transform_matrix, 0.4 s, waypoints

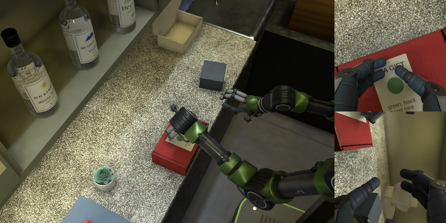R 454 -167 195, 97 -3 -25, 25 -1 97, 34, tips 0 -26 145, 12 25 147, -12 25 147. L 606 -5 97, 41 -3 -91, -43 -89 -17, 15, tips 0 16 145, 12 -15 146, -12 -16 146. Base. Camera 336 685 1287, 23 -53 -82, -92 -40 0
right matrix: 0.029 0.248 0.968 0.454 1.000 -0.010 -0.027 -0.167 0.003 0.969 -0.248 0.195; gripper: 0.034; thumb: 0.000 -0.026 0.145; index: 0.012 0.025 0.147; middle: -0.012 0.025 0.147
left matrix: 0.804 -0.433 0.407 0.606 -0.463 -0.886 -0.028 -0.005 0.373 -0.166 -0.913 0.097; gripper: 0.015; thumb: 0.000 0.016 0.145; index: 0.012 -0.015 0.146; middle: -0.012 -0.016 0.146
base: 0.000 0.000 0.000

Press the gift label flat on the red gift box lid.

right matrix: 0.033 0.246 0.969 0.456 0.999 -0.009 -0.032 -0.185 0.000 0.969 -0.246 0.201
left matrix: 0.805 -0.433 0.405 0.607 -0.465 -0.885 -0.022 -0.002 0.368 -0.171 -0.914 0.092; gripper: 0.016; thumb: 0.000 0.018 0.145; index: 0.012 -0.016 0.147; middle: -0.012 -0.016 0.147
